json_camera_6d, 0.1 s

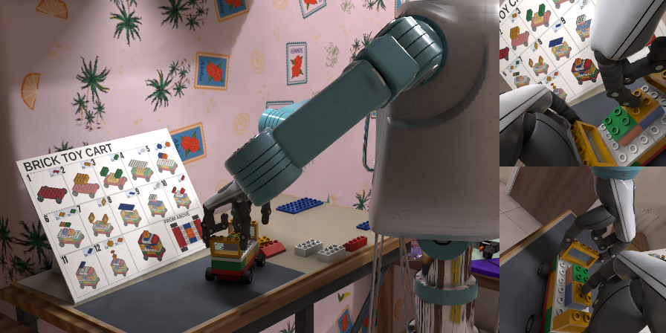R 3 121 1558, 2 97 23, -70 18 -69, 46, tips 15 4 125, 15 88 126, 6 44 75. L -48 152 1462, 3 97 22, 95 4 -30, 38, tips 14 -11 124, 14 -82 125, 6 -45 63. Base. Camera 585, -2 -97 -23
{"right": {"position": [0.003, 0.121, 1.558], "rotation": [0.710, 0.151, -0.688, -0.704, 0.175, -0.688], "gripper": 0.046, "thumb": [0.015, 0.004, 0.125], "index": [0.015, 0.088, 0.126], "middle": [0.006, 0.044, 0.075]}, "left": {"position": [-0.048, 0.152, 1.462], "rotation": [0.300, -0.219, 0.928, 0.953, 0.036, -0.299], "gripper": 0.038, "thumb": [0.014, -0.011, 0.124], "index": [0.014, -0.082, 0.125], "middle": [0.006, -0.045, 0.063]}, "base": [0.000, 0.000, 0.000]}

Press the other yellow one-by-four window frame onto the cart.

{"right": {"position": [0.002, 0.123, 1.557], "rotation": [0.710, 0.150, -0.688, -0.703, 0.181, -0.687], "gripper": 0.049, "thumb": [0.015, 0.004, 0.125], "index": [0.015, 0.094, 0.125], "middle": [0.006, 0.044, 0.075]}, "left": {"position": [-0.048, 0.161, 1.466], "rotation": [0.298, -0.224, 0.928, 0.954, 0.034, -0.298], "gripper": 0.023, "thumb": [0.019, -0.050, 0.115], "index": [0.019, -0.044, 0.115], "middle": [0.006, -0.045, 0.062]}, "base": [0.000, 0.000, 0.000]}
